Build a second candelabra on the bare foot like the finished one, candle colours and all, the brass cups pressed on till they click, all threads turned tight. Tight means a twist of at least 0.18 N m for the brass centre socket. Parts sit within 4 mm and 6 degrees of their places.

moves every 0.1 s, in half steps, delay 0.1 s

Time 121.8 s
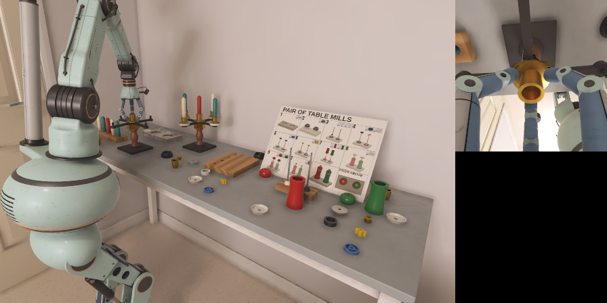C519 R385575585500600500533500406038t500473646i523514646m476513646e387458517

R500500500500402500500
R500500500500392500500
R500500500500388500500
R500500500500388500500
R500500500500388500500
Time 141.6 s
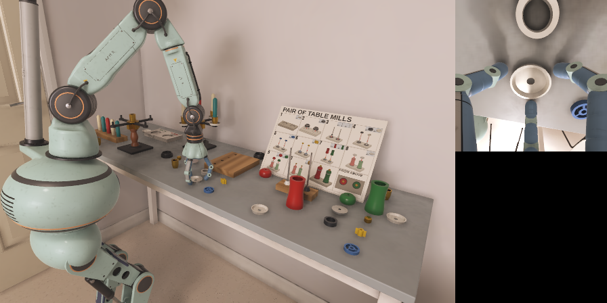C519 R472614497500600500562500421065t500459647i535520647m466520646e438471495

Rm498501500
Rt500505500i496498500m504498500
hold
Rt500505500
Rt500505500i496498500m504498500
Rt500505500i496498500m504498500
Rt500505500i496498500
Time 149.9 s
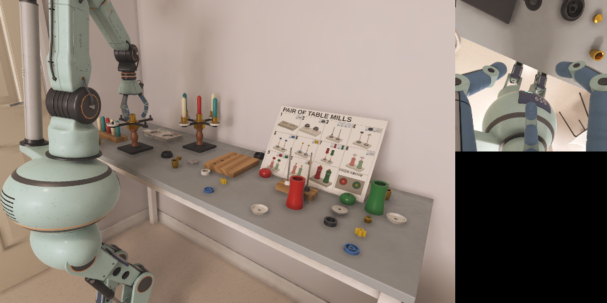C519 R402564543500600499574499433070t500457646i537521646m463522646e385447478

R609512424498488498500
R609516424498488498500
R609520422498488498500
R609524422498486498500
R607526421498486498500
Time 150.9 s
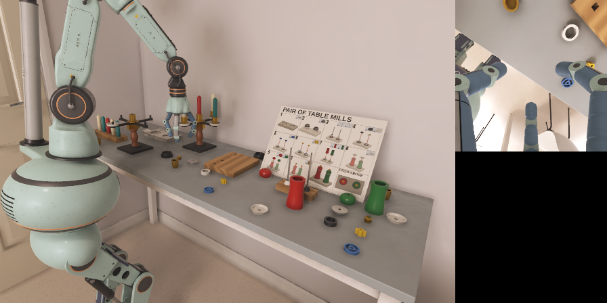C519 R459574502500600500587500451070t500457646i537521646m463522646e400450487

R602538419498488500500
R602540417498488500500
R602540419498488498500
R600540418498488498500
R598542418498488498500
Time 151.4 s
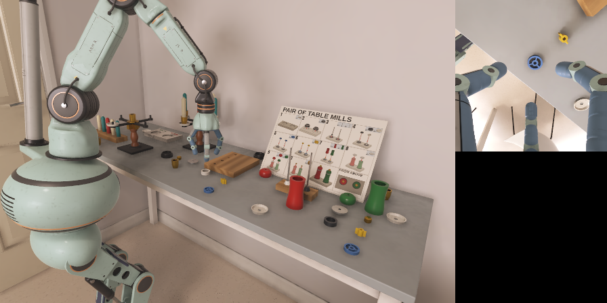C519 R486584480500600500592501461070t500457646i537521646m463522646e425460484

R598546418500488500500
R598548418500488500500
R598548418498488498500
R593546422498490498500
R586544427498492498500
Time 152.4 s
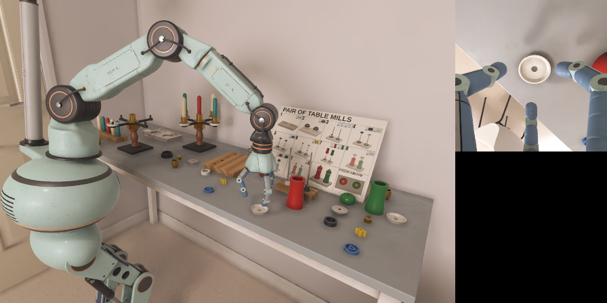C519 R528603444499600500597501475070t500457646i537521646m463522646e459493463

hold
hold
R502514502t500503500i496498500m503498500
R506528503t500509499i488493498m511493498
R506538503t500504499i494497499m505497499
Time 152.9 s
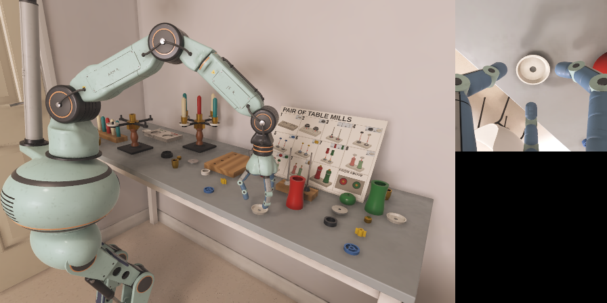C519 R528606444500600500597500475067t500459646i536520646m464521646e459494463

R502540500t500498501i502501501m498501501
R500532500i506504501
R500522500t500497501
R500510502m499501500
hold
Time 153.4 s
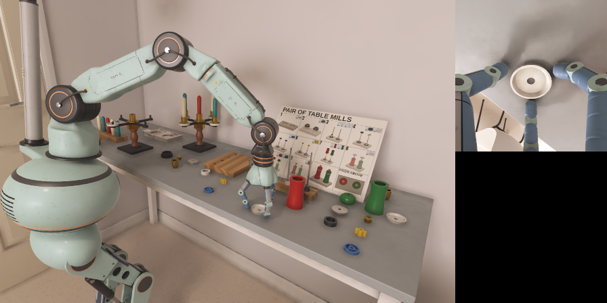C519 R529614444500600500597500475065t500459647i535520646m465520647e462500463

R500504500
hold
Rt500505500i497498501m504498500
hold
Rt500506500i496498500m504498500
Rt500506500i496497500m504498500
Rt500506500i496497500m504498500
Rt500506500i496497500m504497500
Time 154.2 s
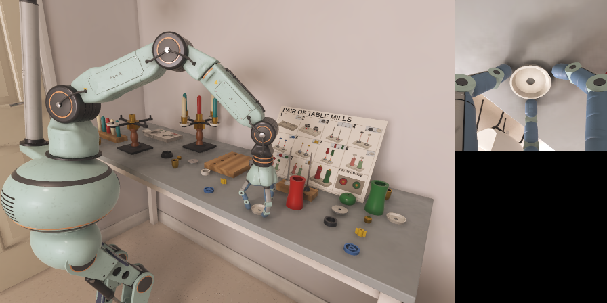C519 R529614444500600500597500475057t500464647i532519647m469518647e462499463

Rt500506500i496498500m504497500
Rt500501499i499499500m500499500
Rt500505499i496498499m504497499
Rt500508497i491495497m509495497
R500502500t500511497i488494497m512494496
R498484502i489494497
R493460507m511493496
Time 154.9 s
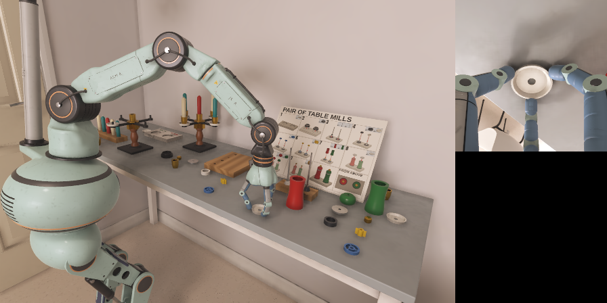C519 R529614444500600500597500475049t500468647i529517646m472517646e462500463

R479432523500498500500i489494496
R458418545
R437418566500496500500
R422428582500494500500
R415442590500494502500
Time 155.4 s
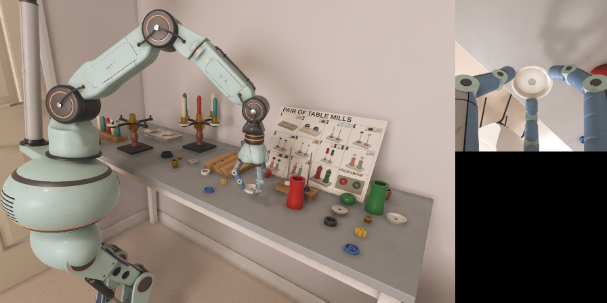C519 R520597453501600500597499477049t500469647i529517646m472517646e452483469

R413454593500494502500
R411462595502492502500
R408464597502492502500
R408466597502492502500
R406468598502492502500
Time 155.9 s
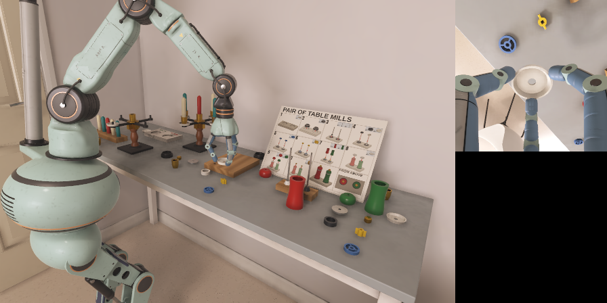C519 R497584478501600500599499483049t500469647i529517646m472517646e432464483

R408470597500494502500
R408470599500492502500
R408470599502492502500
R408468599502492502500
R408468601502492502500
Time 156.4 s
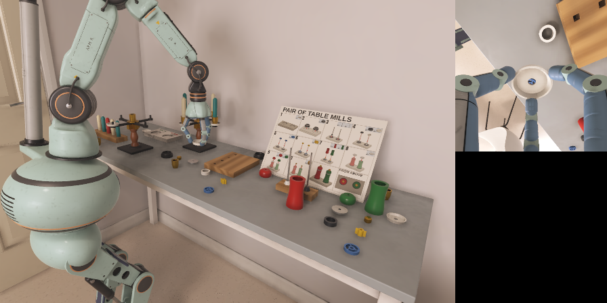C519 R472576504501600499600499490049t500469647i529517646m472517646e411454490

R410472601502492502500
R412478603502492502500
R415484608502494502500
R418490614502494502500
R422494615502492502500
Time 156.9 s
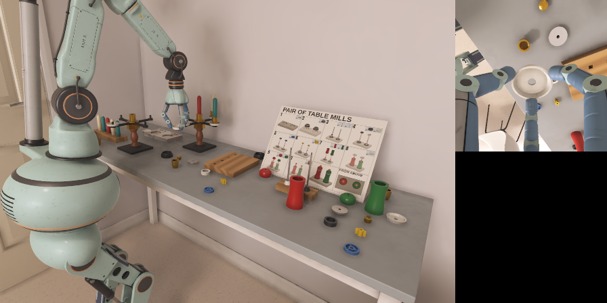C519 R448569532501600499600499497049t500469647i529517646m472517646e397450492

R422498617502492502500
R424500617502492502500
R424502619502492502500
R425502621502492502500
R426504619502492502500
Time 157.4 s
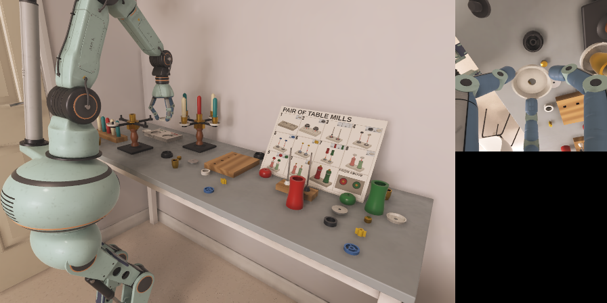C519 R428568562501600499600499505049t500469647i529517646m472517646e397453502

R426504619502494500500
R430506614502494500500
R436506604
R451504578
R467504554
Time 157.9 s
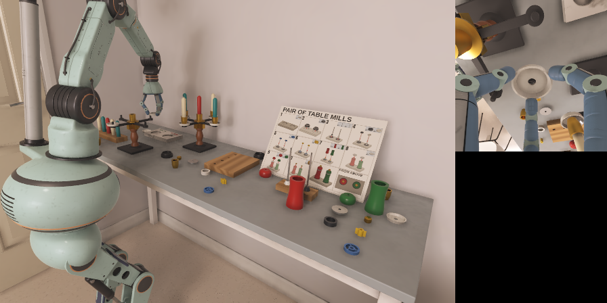C519 R410569592501600499599499510049t500469647i529517646m472517646e395461521

R484502526
hold
hold
R500500500502500500500
hold
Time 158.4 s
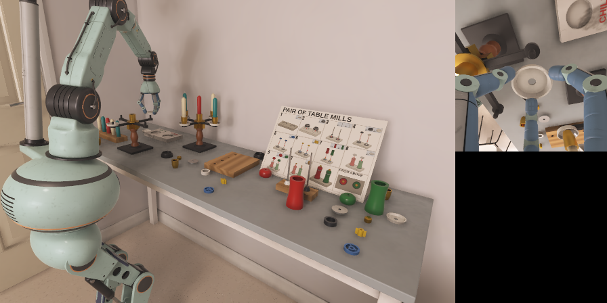C519 R405569599500600499599500510049t500469647i529517646m472517646e394464525

hold
R497502506
R490502513
R485504520498500498500
R481506524
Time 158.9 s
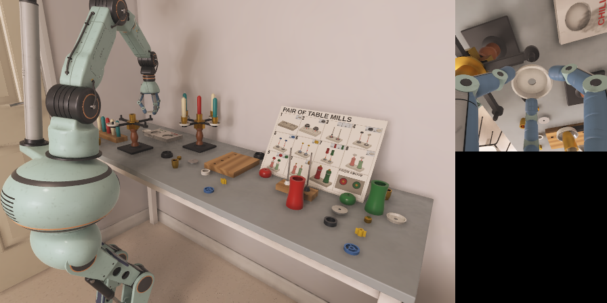C519 R404570601500600500599500510049t500469647i529517646m472517646e393465526

R483508524498500498500
R488510517
R495510509
R498512502
R500512500
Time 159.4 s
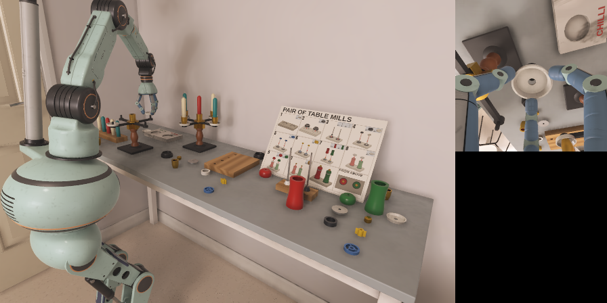C519 R401572606502600498599498510049t500469647i529517646m472517646e392468531

R500514500
R500514500
R500514500
R500514498
R500514498
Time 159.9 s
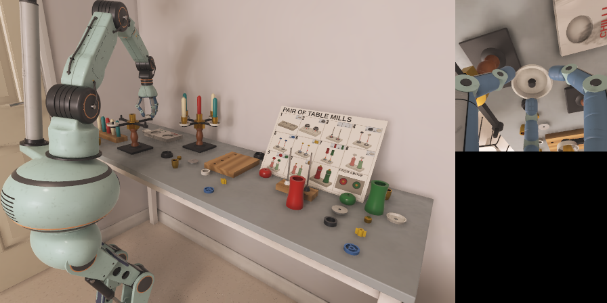C519 R401576606502600499599498510049t500469647i529517646m472517646e392469532

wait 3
Rt500504499i494497499m506496498
Rt500499500i499500500m500500501
Rt500498500i502501500m498501500
Rt500496500i503502500m496502500
Rt500489500i509505500m491505500
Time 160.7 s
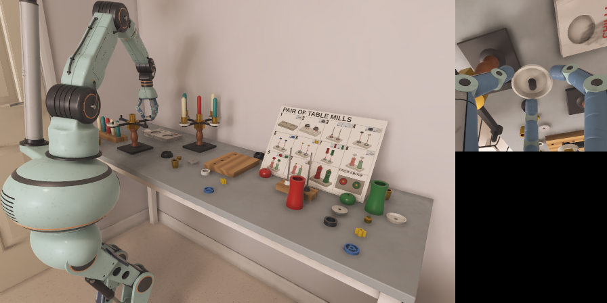C519 R401577605502600499599498510053t500467647i531518646m471518647e392469533

Rt500488500i510506500m490505500
Rt500492500i506503500m493504500
hold
Rm499500500
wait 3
R500490500
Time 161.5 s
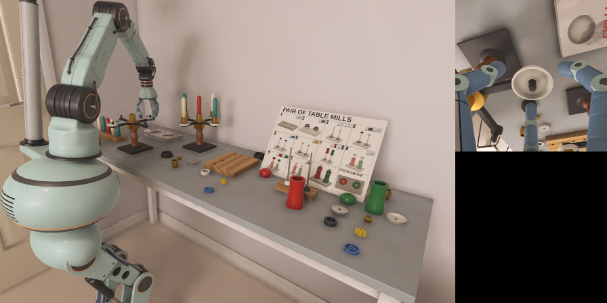C519 R401577605502600499599498510074t500455647i539522646m461522647e392470533

R500470500
R505458495
R515456482
R532462458498492500500
R552468428498480500500
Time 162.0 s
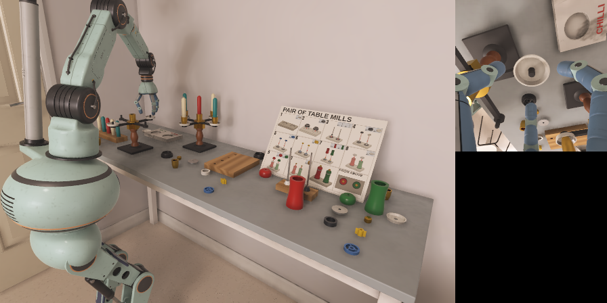C519 R402570604502600499599498510074t500455647i539522646m461522647e392466529

R567478406500468500500
R577484393500458502500
R579492391500452502500
R581502394500450500500
R585510394498450500500
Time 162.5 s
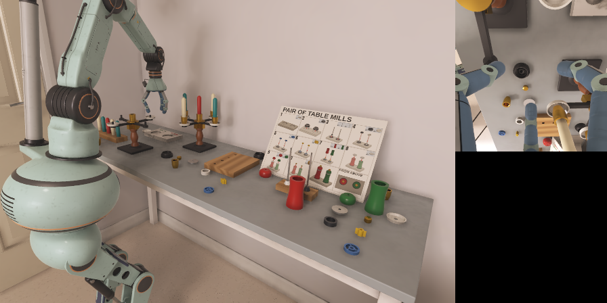C519 R420564579501600500591499540074t500455647i539522646m461522647e396456510

R584520398498450500500
R583526404498452500500
R581528408498456502500
R567522422498468500500
R548516444498482500500
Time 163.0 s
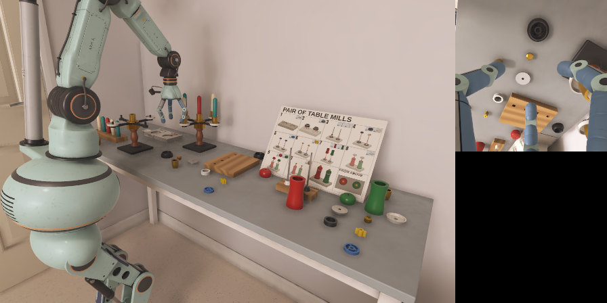C519 R441569552499600501565500576074t500455647i539522646m461522647e400453499

R528510469498492498500
R511506489
R502502498
hold
hold
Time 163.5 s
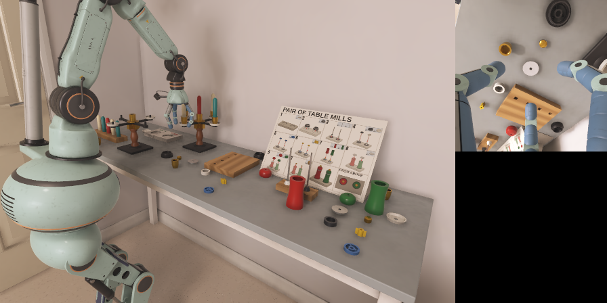C519 R448572544500600500558500581074t500455647i539522646m461522647e402453498

hold
B500497500
B501494500
B502490500
B502487500
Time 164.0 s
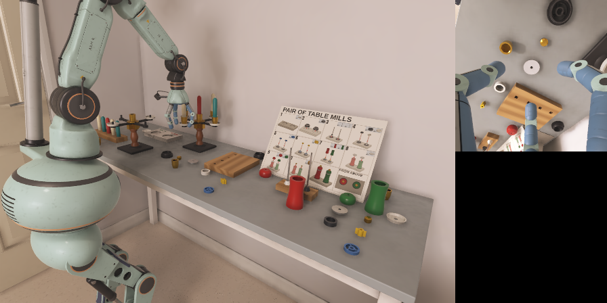C519 R449572543500600500558500581074t500455647i539522646m461522647e402453498

B502484500
B502481500
B503478500
B504475500
B504473500
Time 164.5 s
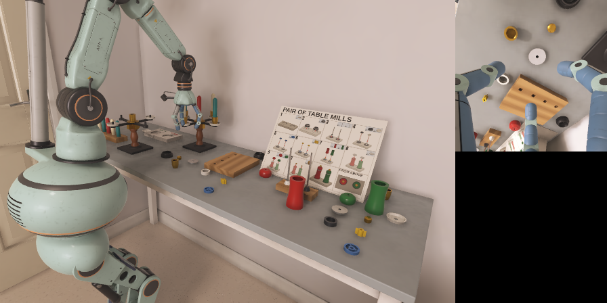C519 R458572538500600500558500581074t500455647i539522646m461522647e410453493

B504471500
B504469500
B505467500
B505465500
B505463501
